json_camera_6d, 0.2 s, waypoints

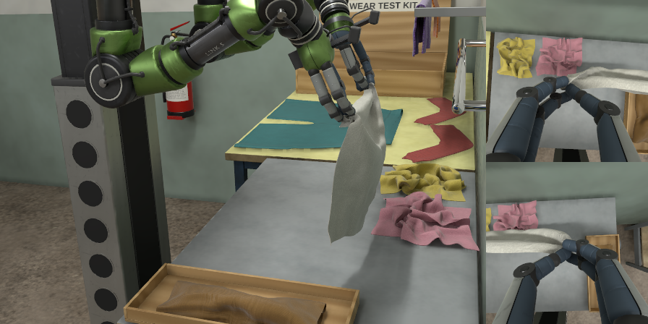R 177 -89 1049, 44 88 16, -29 32 -90, 0, tips 0 -2 141, 12 2 144, -12 4 145. L 255 -168 1256, 44 88 17, -35 35 -87, 0, tips 0 6 145, 12 -6 147, -12 3 145. Base. Camera 1405, -5 -94 -34
{"right": {"position": [0.177, -0.089, 1.049], "rotation": [0.846, -0.352, -0.400, -0.295, 0.316, -0.902], "gripper": 0.000, "thumb": [0.000, -0.002, 0.141], "index": [0.012, 0.002, 0.144], "middle": [-0.012, 0.004, 0.145]}, "left": {"position": [0.255, -0.168, 1.256], "rotation": [0.824, -0.327, -0.462, -0.351, 0.345, -0.870], "gripper": 0.000, "thumb": [0.000, 0.006, 0.145], "index": [0.012, -0.006, 0.147], "middle": [-0.012, 0.003, 0.145]}, "base": [0.000, 0.000, 0.000]}

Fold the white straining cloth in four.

{"right": {"position": [0.177, -0.089, 1.049], "rotation": [0.846, -0.351, -0.400, -0.295, 0.316, -0.902], "gripper": 0.000, "thumb": [0.000, 0.009, 0.134], "index": [0.012, -0.008, 0.139], "middle": [-0.012, -0.009, 0.138]}, "left": {"position": [0.254, -0.168, 1.256], "rotation": [0.824, -0.327, -0.462, -0.351, 0.345, -0.870], "gripper": 0.000, "thumb": [0.000, -0.014, 0.133], "index": [0.012, 0.012, 0.138], "middle": [-0.012, 0.017, 0.137]}, "base": [0.000, 0.000, 0.000]}
